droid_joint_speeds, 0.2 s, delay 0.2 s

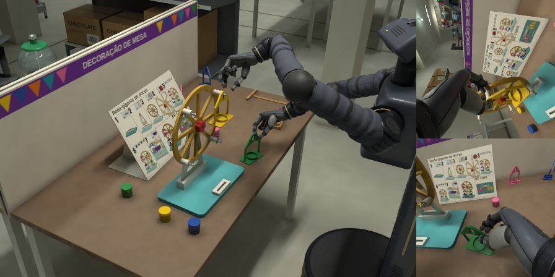R joints 57 23 -73 116 17 -72 117, 522 79 96, 19 69 -69, 96 -27 0, 10, tips 15 35 125, 24 58 125, 6 60 125, -10 40 66, -22 39 60. L joints 129 31 -107 97 65 -96 37, 592 229 364, 12 70 -71, -99 11 -6, 20, tips 15 -29 124, 23 -64 125, 6 -65 125, -10 -40 66, -21 -39 60. Torso joints 575. Base. Camera -3 1510 1049, 39 -74 -54, -88 -47 0

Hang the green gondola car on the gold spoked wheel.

[0.05, 0.00, -0.05, -0.01, 0.01, 0.01, 0.05, 1.00, 0.000, -0.002, -0.002, 0.001, 0.001, -0.001, 0.000, -0.013, 0.000, 0.000, 0.000, 0.000, 0.000, 0.000, 0.000, 0.00, 0.00, 0.00, -0.01, 0.00, 0.00, -0.01, 0.79, 0.000, 0.000, 0.000, 0.000, 0.000, 0.000, 0.000, 0.000, 0.000, 0.000, 0.000, 0.000, 0.000, 0.000, 0.000, -0.003, 0.000, 0.000, 0.00]
